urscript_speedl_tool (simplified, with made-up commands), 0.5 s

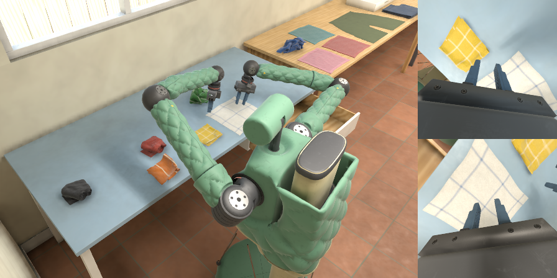R 172 1121 1599, -24 95 -19, -94 -28 -19, 32. L -4 1126 1544, -16 97 -20, 17 22 96, 32. Base. Camera 2031, -1 66 75, 100 1 0

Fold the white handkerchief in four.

right: speedl(in_tool([-0.078, -0.077, -0.037, 0.24, -0.13, 0.61]), a=5)
right: rq_move(180)
left: speedl(in_tool([-0.045, 0.014, -0.011, -0.21, -0.16, -0.62]), a=5)
left: rq_move(174)
set_base([0.000, 0.000, 0.000])
